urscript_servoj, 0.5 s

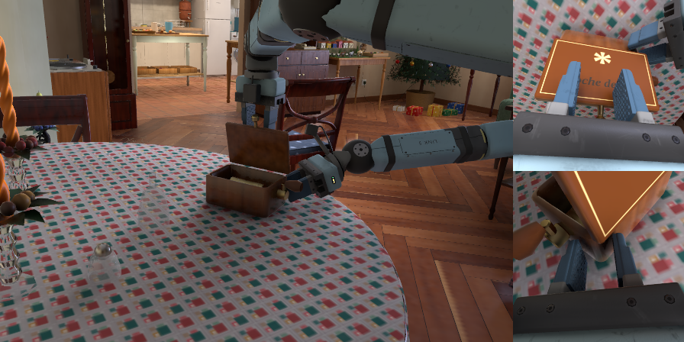R joints 62 -17 -81 43 -77 19 -47, 663 340 795, 26 89 -37, 96 -28 0, 32. L joints 101 39 -113 69 105 -79 -35, 741 371 921, -1 0 -100, -88 -47 1, 40. Torso joints 194. Camera -41 901 1142, 78 -53 -33, -55 -84 4
servoj([1.0864, -0.2919, -1.4181, 0.7445, -1.3516, 0.3315, -0.8156]) # right
rq_move(167) # right
servoj([1.7694, 0.6760, -1.9769, 1.2063, 1.8250, -1.3722, -0.6042]) # left
rq_move(147) # left
set_torso([0.194])

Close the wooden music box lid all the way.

servoj([1.0885, -0.2950, -1.4284, 0.7410, -1.3584, 0.3193, -0.7982]) # right
rq_move(170) # right
servoj([1.7455, 0.7792, -2.0149, 1.2803, 1.7950, -1.3084, -0.6335]) # left
set_torso([0.196])
